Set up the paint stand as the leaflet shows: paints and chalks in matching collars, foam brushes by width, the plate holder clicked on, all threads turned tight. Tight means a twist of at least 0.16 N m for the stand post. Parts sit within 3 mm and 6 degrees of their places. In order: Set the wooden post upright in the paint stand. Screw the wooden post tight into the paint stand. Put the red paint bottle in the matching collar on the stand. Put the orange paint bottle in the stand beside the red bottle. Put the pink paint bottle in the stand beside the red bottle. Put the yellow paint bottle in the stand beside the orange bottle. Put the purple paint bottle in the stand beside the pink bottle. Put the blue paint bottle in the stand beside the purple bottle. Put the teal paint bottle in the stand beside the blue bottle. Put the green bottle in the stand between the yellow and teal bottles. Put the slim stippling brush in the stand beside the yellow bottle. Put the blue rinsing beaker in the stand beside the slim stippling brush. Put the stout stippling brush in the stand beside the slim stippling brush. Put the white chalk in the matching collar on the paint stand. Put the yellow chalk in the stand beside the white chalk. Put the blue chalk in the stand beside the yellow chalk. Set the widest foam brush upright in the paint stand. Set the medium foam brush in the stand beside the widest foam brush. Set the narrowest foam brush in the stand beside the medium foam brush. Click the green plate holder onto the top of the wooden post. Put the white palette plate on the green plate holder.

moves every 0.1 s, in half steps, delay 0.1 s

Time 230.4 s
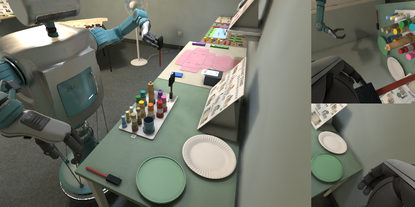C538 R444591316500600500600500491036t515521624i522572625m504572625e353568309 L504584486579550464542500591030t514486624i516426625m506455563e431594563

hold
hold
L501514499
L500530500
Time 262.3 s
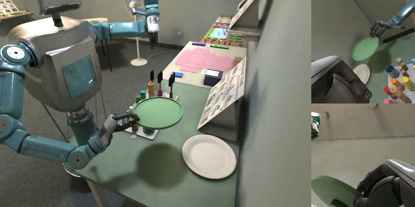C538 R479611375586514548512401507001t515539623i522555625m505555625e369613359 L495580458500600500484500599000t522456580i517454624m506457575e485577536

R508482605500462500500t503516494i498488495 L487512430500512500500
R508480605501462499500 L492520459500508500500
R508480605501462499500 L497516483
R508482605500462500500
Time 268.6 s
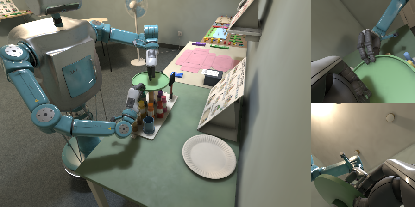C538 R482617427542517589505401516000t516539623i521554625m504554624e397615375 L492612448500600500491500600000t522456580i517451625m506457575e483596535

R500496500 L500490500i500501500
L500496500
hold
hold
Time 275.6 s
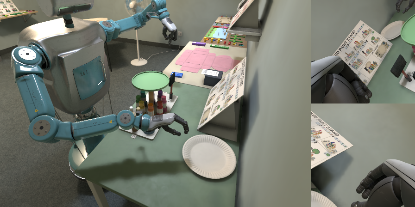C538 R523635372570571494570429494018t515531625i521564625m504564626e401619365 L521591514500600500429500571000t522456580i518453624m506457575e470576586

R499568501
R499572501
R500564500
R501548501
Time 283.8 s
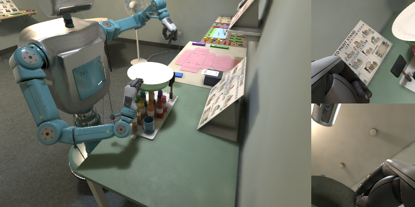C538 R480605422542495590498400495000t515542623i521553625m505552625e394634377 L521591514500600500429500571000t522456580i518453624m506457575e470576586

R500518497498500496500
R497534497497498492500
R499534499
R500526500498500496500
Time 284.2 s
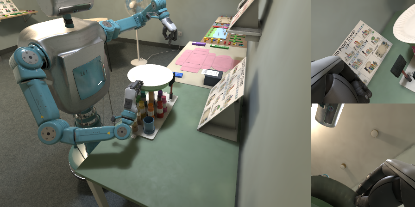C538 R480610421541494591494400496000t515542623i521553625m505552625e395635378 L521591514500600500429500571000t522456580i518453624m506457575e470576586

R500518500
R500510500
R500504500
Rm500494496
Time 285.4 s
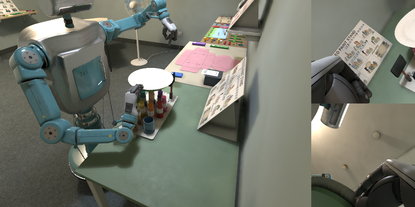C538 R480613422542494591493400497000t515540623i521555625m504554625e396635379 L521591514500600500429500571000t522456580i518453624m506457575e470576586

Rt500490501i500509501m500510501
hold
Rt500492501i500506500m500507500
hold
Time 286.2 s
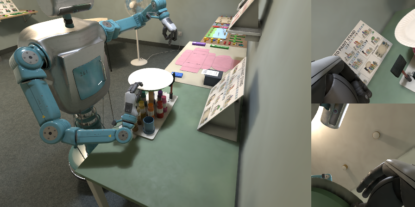C538 R479612420542494591493400497028t515526624i521569625m504568625e395635378 L521591514500600500429500571000t522456580i518453624m506457575e470576586

R486500456
R499492443
R520482436
R545472441
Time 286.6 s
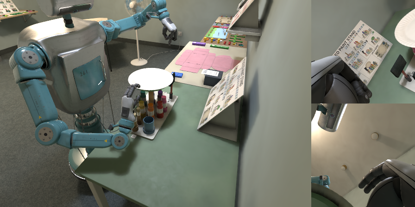C538 R478612410542494591493400497045t515517624i521577625m504577625e396631374 L521591514500600500429500571000t522456580i518453624m506457575e470576586

R564464451
R571460457
R570462459
R557470466
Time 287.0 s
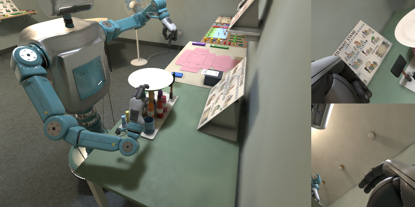C538 R492604399541494591493400497045t515517624i521577625m504577625e413620375 L521591514500600500429500571000t522456580i518453624m506457575e470576586

R543478475
R522488485
R507496496
hold
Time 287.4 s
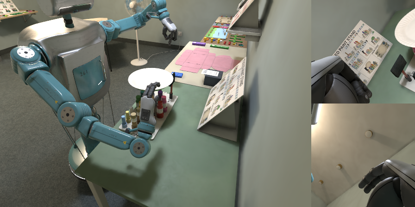C538 R499600395541494591493400496045t515517624i521577625m504577625e422612378 L521592514500600500429500571000t522456580i518453624m506457575e470576586

hold
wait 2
Lt499499502i499496501
Lt499500515i498482504m500499511
Lt497517536i500467504m499487533
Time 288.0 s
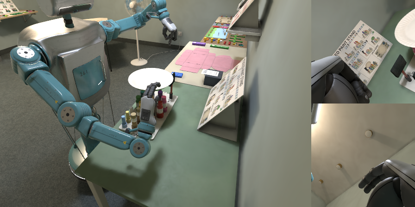C538 R499600395541494591493400497045t515517624i521577625m504577625e422612378 L521591514500600500429500571000t521456582i517451625m506457575e470576586

Lt495545541i501455501m498456547
Lt495554525i503461497m499443536
Li503476497m500452515
Lt499517498i503486496
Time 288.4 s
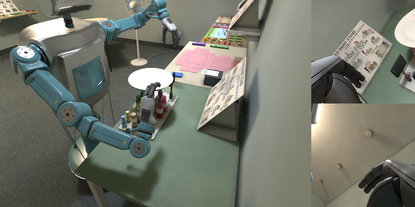C538 R499600395541494591493400497045t515517624i521577625m504577625e422612378 L521591514500600500429500571089t515506624i519402627m504403626e470576586

Lt500506498m500491499
hold
Lt500501500
hold
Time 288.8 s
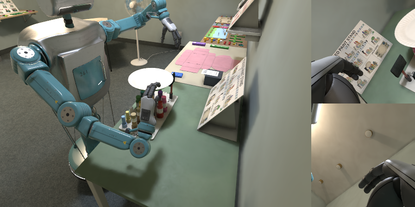C538 R499600395541494591493400497045t515517624i521577625m504577625e422612378 L521591514500600500429500571096t515512623i521395624m504394625e470576586

hold
hold
Li500500501
hold
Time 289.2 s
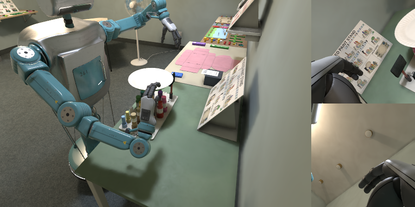C538 R499600395541494591493400497045t515517624i521577625m504577625e422612378 L521591514500600500429500571096t515512623i521395624m504394625e470576586

hold
hold
Li500499500
hold
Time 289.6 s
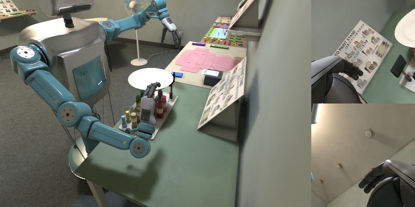C538 R499600395541494591493400497045t515517624i521577625m504577625e422612378 L521591514500600500429500571096t515512623i521394624m504394625e470576586

hold
hold
hold
hold
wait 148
done
